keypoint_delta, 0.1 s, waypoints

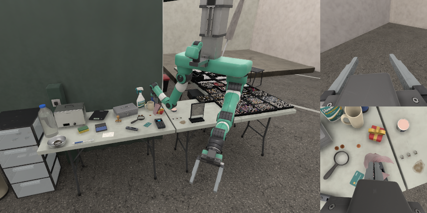R -44 847 1736, 7 91 42, 99 0 -15, 2. L 164 593 498, -42 34 -84, -89 0 45, 80. Base. Camera 1814, 0 46 89, 100 0 0

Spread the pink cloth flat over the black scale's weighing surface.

R499500500504499499496499501 L499499500500500500500500500 B543428559
